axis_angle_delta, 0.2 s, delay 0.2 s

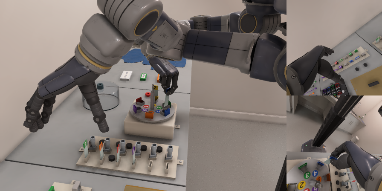R 365 -183 192, -4 3 -100, -85 52 5, 0, tips 15 40 124, 24 52 125, 6 53 125, -10 42 57, -22 42 51. L 497 342 359, 0 0 -100, -100 0 0, 96, tips 15 12 123, 21 -106 124, 4 -106 125, -13 -107 122, -28 -104 102. Base. Camera 302 710 612, 16 -88 -44, -98 -18 1

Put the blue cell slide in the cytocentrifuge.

right position: -0.1 -1.3 -1.3; rotation: -0.23 0.36 -0.90 1.7; thumb: 0.2 1.1 -0.4; index: -0.2 -0.5 -0.2; middle: -0.1 -0.5 -0.2; ring: 0.0 0.1 -0.1; little: 0.0 0.0 0.0
left position: 0.0 0.1 0.0
base: 0.0 0.0 0.0
